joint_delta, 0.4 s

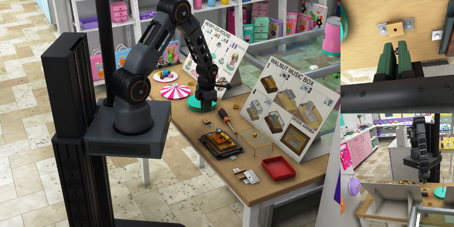R joints -48 37 119 1 25 15, 320 288 81, -1 0 -100, 53 -85 0, 8. Torso joints 586. Base. Camera 400 -1330 1027, -13 85 -51, 99 13 -3

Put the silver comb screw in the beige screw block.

R499535485502480497492 B500500500
